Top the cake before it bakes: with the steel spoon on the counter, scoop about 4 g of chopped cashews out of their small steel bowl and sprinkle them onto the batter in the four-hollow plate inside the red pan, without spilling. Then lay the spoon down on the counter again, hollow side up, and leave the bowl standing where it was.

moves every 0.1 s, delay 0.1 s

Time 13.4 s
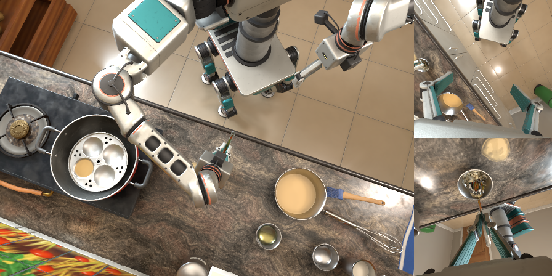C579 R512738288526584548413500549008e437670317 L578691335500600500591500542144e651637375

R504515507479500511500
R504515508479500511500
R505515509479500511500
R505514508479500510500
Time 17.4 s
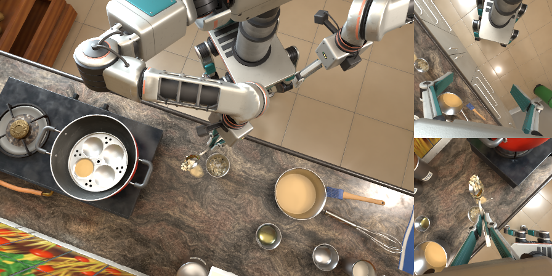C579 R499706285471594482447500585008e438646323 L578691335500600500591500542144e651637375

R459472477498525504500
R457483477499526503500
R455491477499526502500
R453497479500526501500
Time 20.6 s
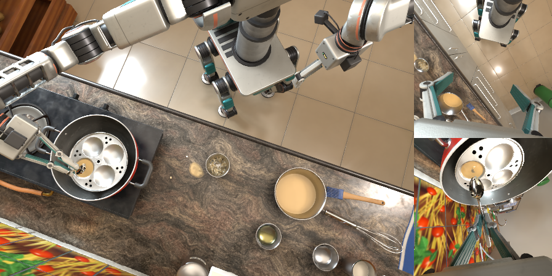C579 R403690270573546449557500582008e405694362 L578691335500600500591500542144e652637375

R480494514486500479500
R480494513486500479500
R481494513486500479500e501510507
R481494512487501480500
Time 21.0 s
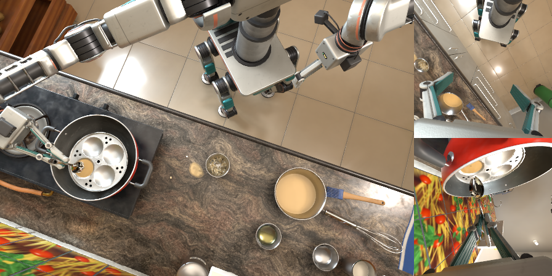C579 R397688275581519444557500582008e405698365 L578691335500600500591500542144e652637375

R483494511488501482500
R489495508491501488500
R494498504
R498499501499500498500
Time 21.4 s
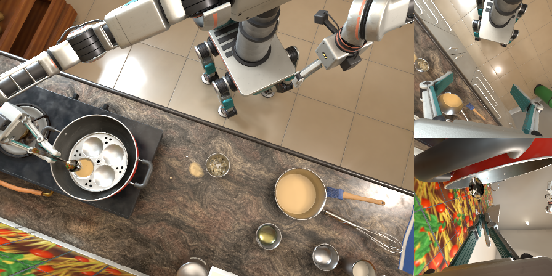C579 R392687278581499442558500581008e406701366 L578691335500600500591500542144e651637375

hold
hold
hold
hold
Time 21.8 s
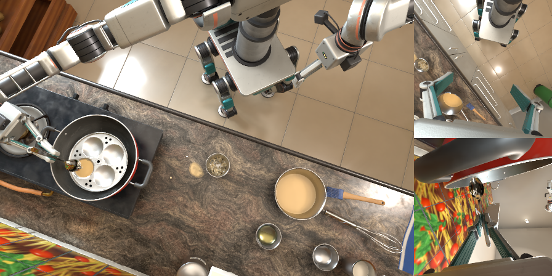C579 R392686278581499442558500581008e406700365 L578691335500600500591500542144e651637375

R505493497503498504500
R511486494506496509500
R519479490509494515500
R525478488511493519500
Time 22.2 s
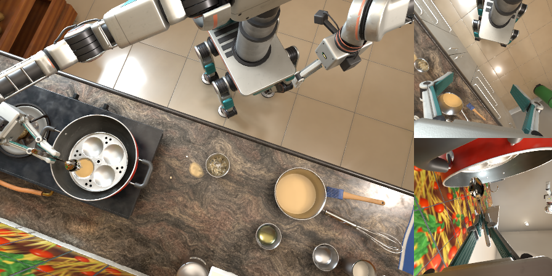C579 R395683276583509445555500583008e405694364 L578691335500600500591500542144e651637375

R531481487512492520500
R538487488512492521500
R548492490511492521500
R557495492510492522500
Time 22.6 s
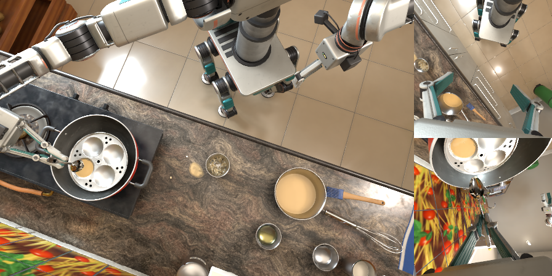C579 R406678272582535456547500588008e405685359 L578691335500600500591500542144e651637375

R564498494510493521500
R569499495509493521500
R572502497509493520500e505494489
R573503498508493519500
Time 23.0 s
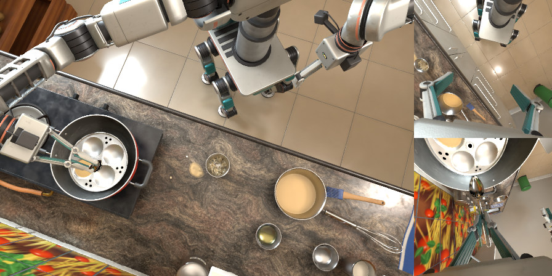C579 R428677270574559468540500592008e406683358 L578691335500600500591500542144e651637375

R572504500507493518500
R572504501506493517500
R572505502506493516500
R572506503505492516500
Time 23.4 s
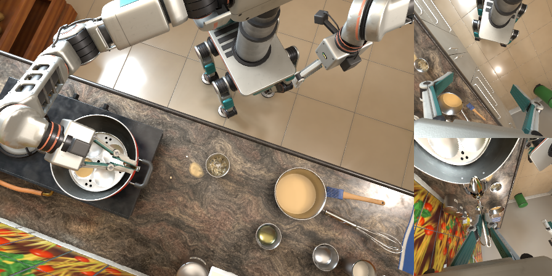C579 R452679269562576478533500594008e408679352 L578691335500600500591500542144e651637375

R572507504505492515500
R572507506504491515500
R572507508503491514500e522474470
R571507509502489512500e524472470
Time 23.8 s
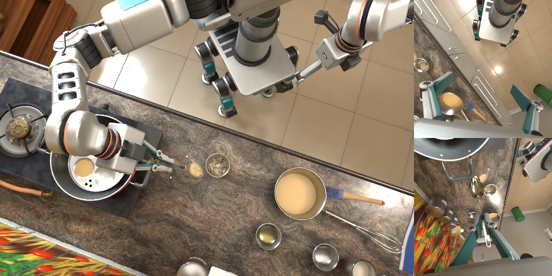C579 R476681270549587488524500597008e414671342 L578691335500600500591500542144e651637375

R569506512501485509500
R565506516501481506500
R557509519500478502500
R549513520500476499500
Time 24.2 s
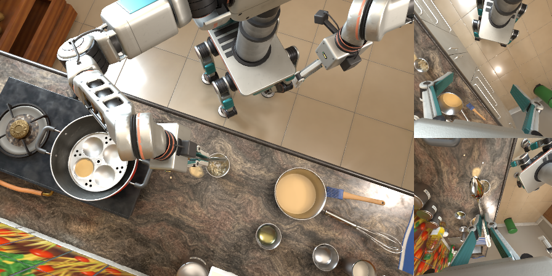C579 R498684275541591498505500600008e422663332 L578691335500600500591500542144e651637375

R540518520500476496500
R533522518501475495500
R526526516502475493500
R520527515502475492500
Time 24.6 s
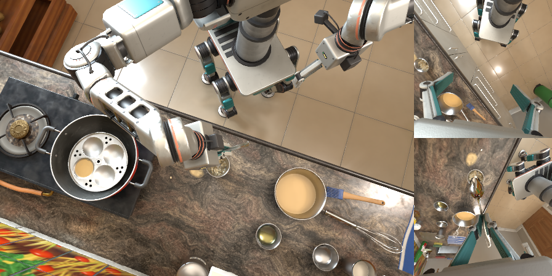C579 R511690281544589511476500597008e426663328 L578691335500600500591500542144e651637375

R514528513503476491500
R510529511504477490500e505508495
R506529508505478490500e505507494
R503530506506478489500e507507492
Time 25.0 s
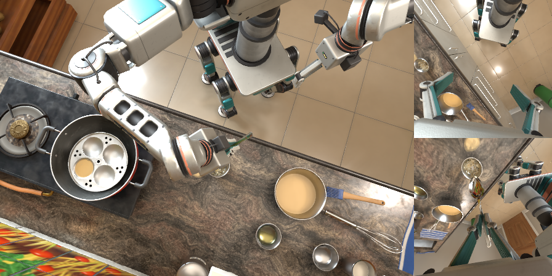C579 R515700284548583527451500587008e427666326 L578691335500600500591500542144e651637375

R499529503508479489500
R496529501509479489500
R494528498510480489500
R493528496511480489500
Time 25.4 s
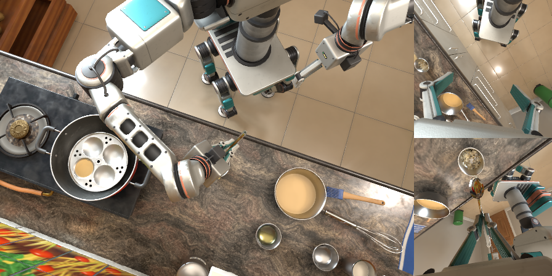C579 R514710285549574547431500573008e431669322 L578691335500600500591500542144e651637375

R491528494512481490500
R490528492512481490500
R491525491511483492500
R493520491510486493500
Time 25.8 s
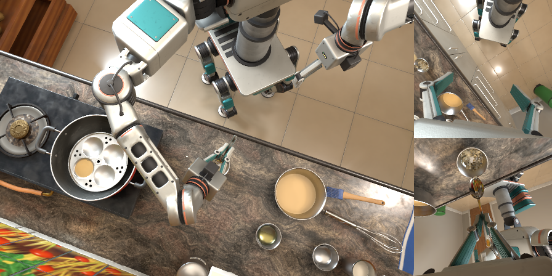C579 R511719283545560566417500556008e442672313 L578691335500600500591500542144e651637375

R496513494507491496500
R497507497504495498500
R499503499
hold
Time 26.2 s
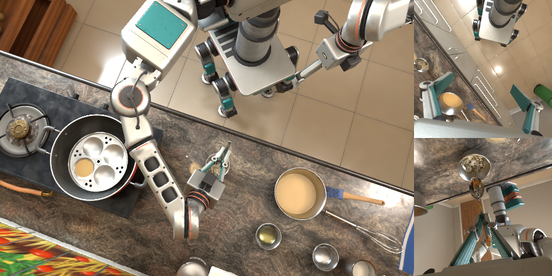C579 R510722281542554573413500549008e449673309 L578691335500600500591500542144e651637375

hold
hold
hold
hold
R501513502501500499500
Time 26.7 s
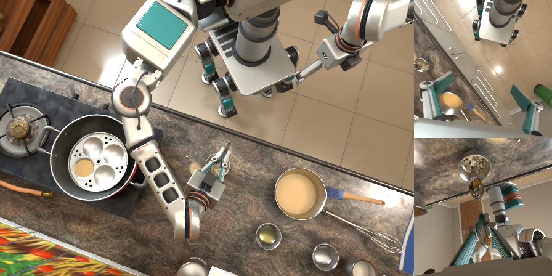C579 R510722281541554573413500549008e449673309 L578691335500600500591500542144e651637375

R502525504
R501532504
R501528503
R503518506
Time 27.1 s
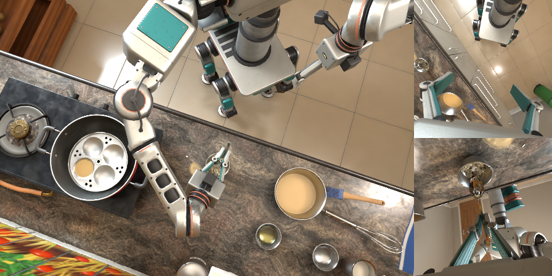C579 R510731282542553574413500549008e449677309 L578691335500600500591500542144e651637375

R505509507500500500500
R504503497
R500501484
R494500478
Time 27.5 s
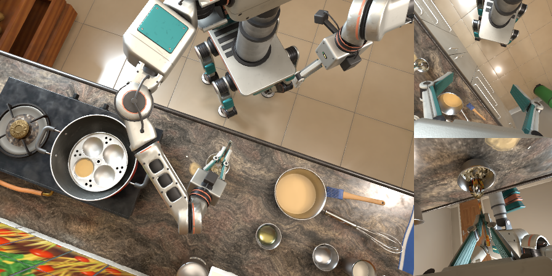C579 R511733282542553574413500549008e451678308 L578691335500600500591500542144e651637375

R489500481
R490499489
R494498495
R499491501
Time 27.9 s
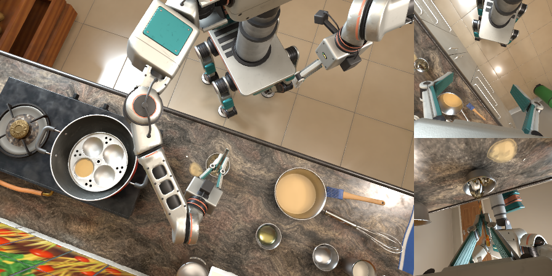C579 R508733277542553574413500549008e455678306 L578691335500600500591500542144e651637375

R502484506
R502485517
R501494526
R500507523
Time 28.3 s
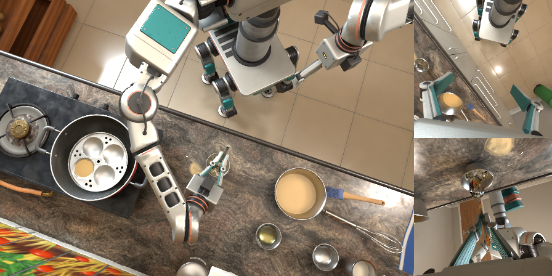C579 R509729281541553574413500549008e450676309 L578691335500600500591500542144e651637375

R499515513
R500514504
R499508500
R493502496
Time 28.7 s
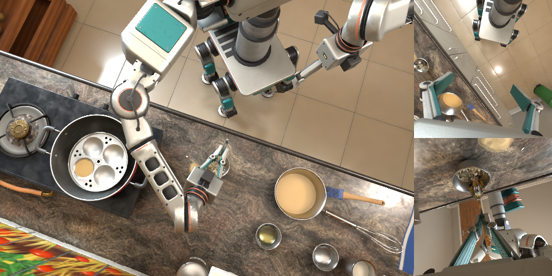C579 R509733284542553574413500549008e447678310 L578691335500600500591500542144e651637375

R486500492
R487500486
R491500482
R497500486
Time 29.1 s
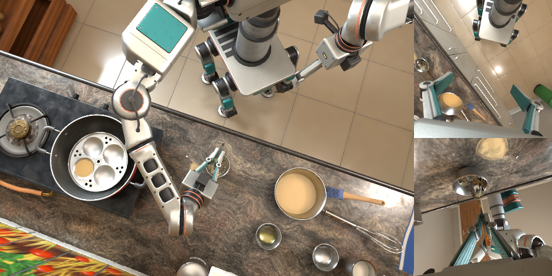C579 R505733281542553574413500549008e449678309 L578691335500600500591500542144e651637375

R500498492
R501491500
R504484505
R511486512e490492505
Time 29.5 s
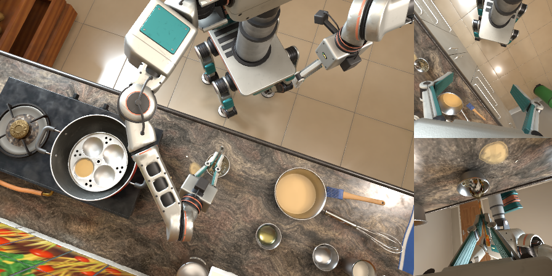C579 R505731279542553574413500549008e450677308 L578691335500600500591500542144e651637375

R518493518
R516499516
hold
hold
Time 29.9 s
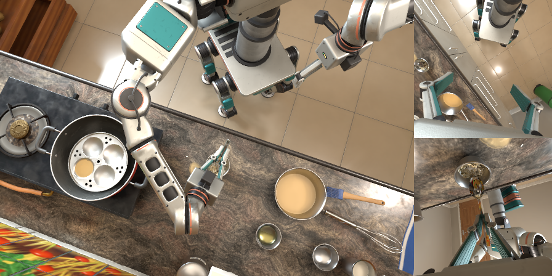C579 R510729284541553574413500549008e447676310 L578691335500600500591500542144e651637375

hold
hold
hold
R500508500
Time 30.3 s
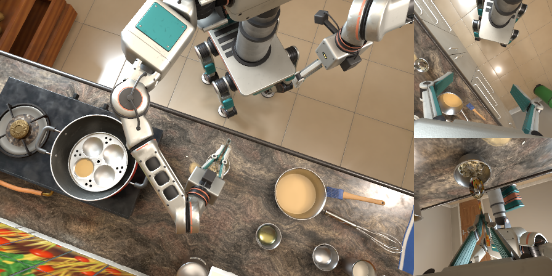C579 R510729284542553574413500549008e447676310 L578691335500600500591500542144e651637375

R500514500
R500514500
R500508500499500500500
R501504503493500504500
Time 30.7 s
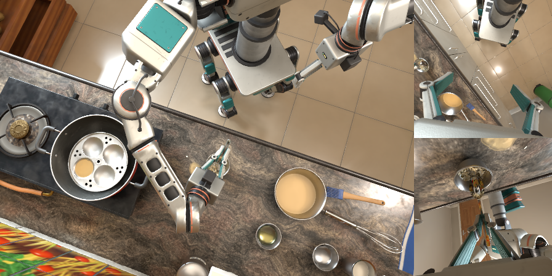C579 R510733284542553574413500549008e448678310 L578691335500600500591500542144e651637375

R503504506486500508500
R504506508480500511500
R505507509478500511500
R505509508478500511500
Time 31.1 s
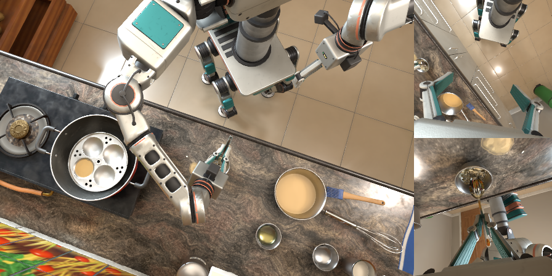C579 R511735287535569563413500549008e441675314 L578691335500600500591500542144e651637375

R504510507478501511500
R503512505478501511500
R503514505478500511500
R504515506478500512500
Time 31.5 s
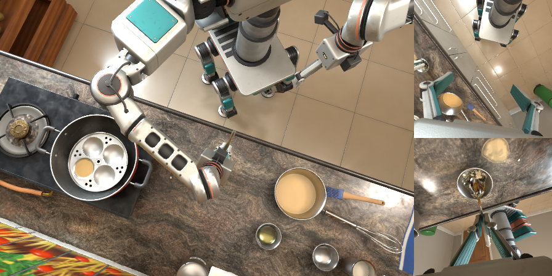C579 R513739289524587543413500549008e435673318 L578691335500600500591500542144e651637375

R505516508478500512500
R505516509478500512500
R505516509478500511500
R504515508478500511500
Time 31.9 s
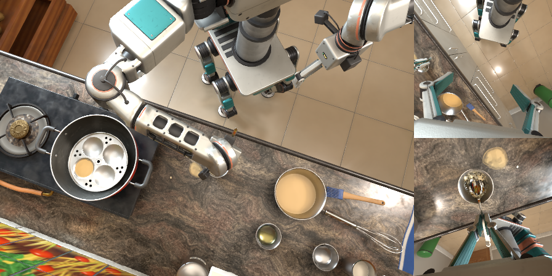C579 R514744291511597520413500549008e434672319 L578691335500600500591500542144e651637375

R504513506478500511500
R503511505478500512500e510491493
R503509505478500512500e514491490
R504508507478500512500e521491486
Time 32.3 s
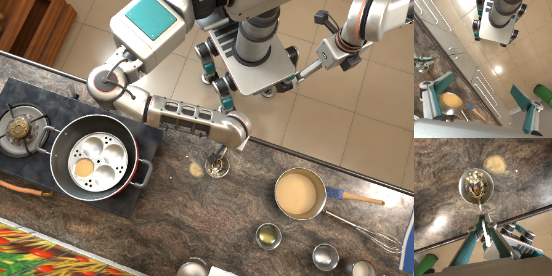C579 R515749293497600495413500549008e436670317 L578691335500600500591500542144e651636375

R505507509478500511500e526492484
R505506509478500511500
R504503507478500511500
R503502506478500512500
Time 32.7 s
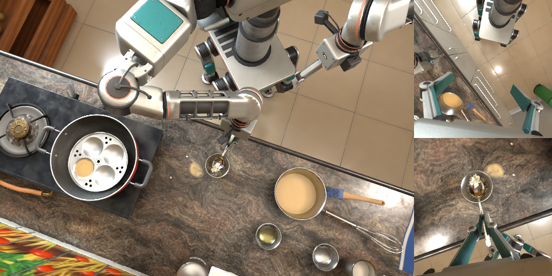C579 R517751296484594470413501549008e446668312 L578691335500600500591500542144e651637375

R502500503480500511500
R503495503490500506500
R503490504502500499500
R502486504513500493500
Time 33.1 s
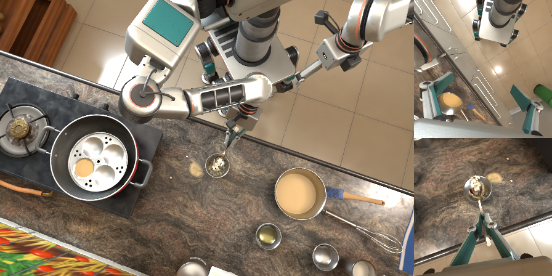C579 R518750297476587457413500549008e456665307 L578691335500600500591500542144e651637375

R501485503519500490500
R501484501522500489500
R501484499521501489500
R504486498512506493500
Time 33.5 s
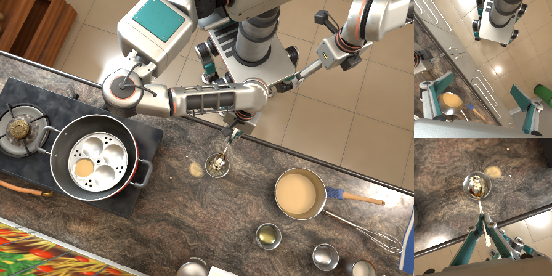C579 R518745298487597478413500549008e444666313 L578691335500600500591500542144e652637375

R507489496501512499500
R511492494492516505500
R512494492488518509500
R510496491487516510500
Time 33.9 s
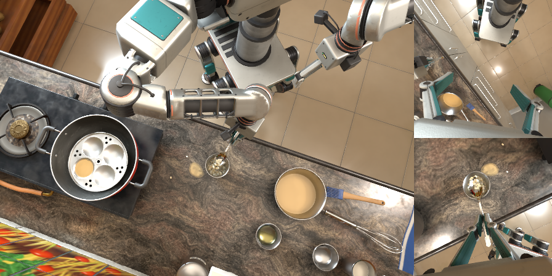C579 R521741296482596478422500562008e449664310 L578691335500600500591500542144e651637375

R507498492488513510500
R504499495492508507500
hold
R500500499
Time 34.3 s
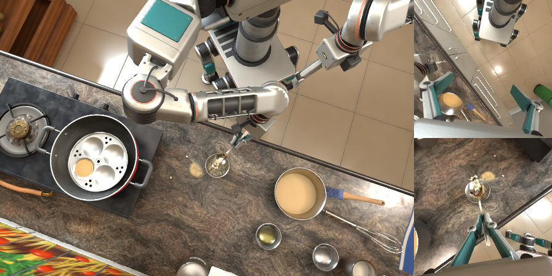C579 R523741294470591471430500571008e460661306 L578691335500600500591500542144e651637375

R500500499499500500500
R500500500
hold
hold
